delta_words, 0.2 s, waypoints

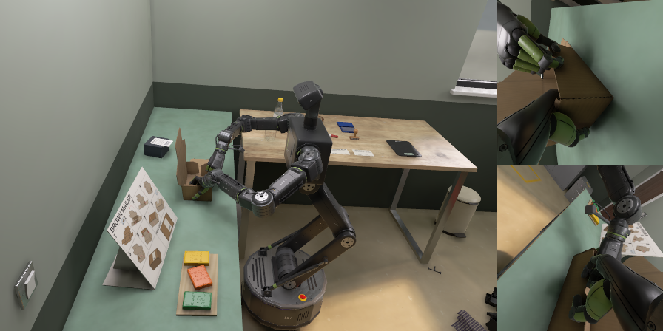R -85 1067 1679, -28 96 -2, -5 -4 -100, 21, tips 16 21 106, 18 71 107, 7 43 73, -10 40 66, -21 39 60. L -168 1107 1568, -55 83 -9, 7 -6 -100, 12, tips 15 -29 125, 21 -56 125, 4 -57 125, -13 -53 122, -27 -54 109. Base. Camera 1130, 5 50 86, 100 -9 0

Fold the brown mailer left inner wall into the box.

R left 4 down 8 away 3 tipaway 1 tipright 1 open 3t501499500i498502500m499501503r500500500l501499499 L left 1 down 3 away 1 tipaway 0 close 12t502481494i499508496m500504498r501503499l500500500 B500500500
